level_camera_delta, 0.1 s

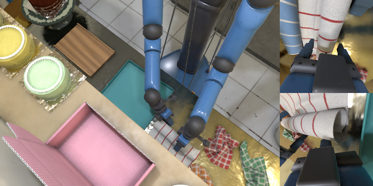R 94 1238 260, 42 82 -39, -59 58 56, 0. L 143 1212 153, -17 97 -19, 64 26 72, 80. Base. Camera 2078, -5 94 33, 100 5 0

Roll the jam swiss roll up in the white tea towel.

R501500502500500500501 L499504499500500500500
